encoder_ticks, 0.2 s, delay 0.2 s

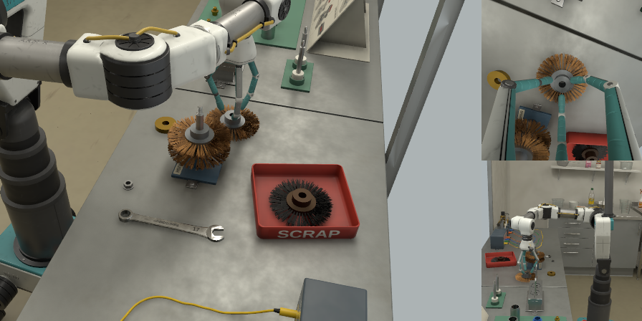R joints 98 -2 -92 75 -86 89 -101, 485 195 46, 0 0 -100, 100 -5 0, 42, tips 0 -28 198, 24 13 198, -23 13 198. Torso joints 287. Base. Camera 764 -742 767, -19 72 -67, 95 32 7
3169,2026,996,2897,1066,3056,900,42,0,-28,198,24,13,198,-23,13,198,287,0,0,2048

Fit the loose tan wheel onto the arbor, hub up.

3155,2025,986,2896,1055,3042,901,52,0,-32,199,28,16,199,-27,16,199,287,0,0,2048
